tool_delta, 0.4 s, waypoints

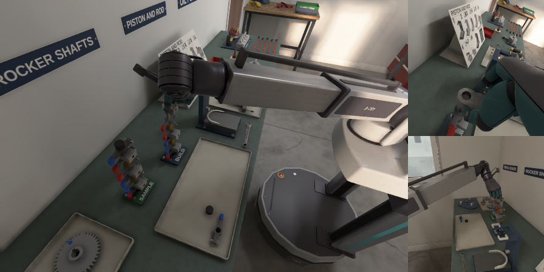R -92 367 485, -33 93 13, 35 0 94, 9, tips 16 25 122, 16 67 123, 7 33 70, -8 29 64, -17 31 56. Base. Camera 624, 3 72 69, 100 -4 0

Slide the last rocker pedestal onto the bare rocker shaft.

R491500521500500501491t502517495i502483496m500500500r500500499l500500501 B500500500
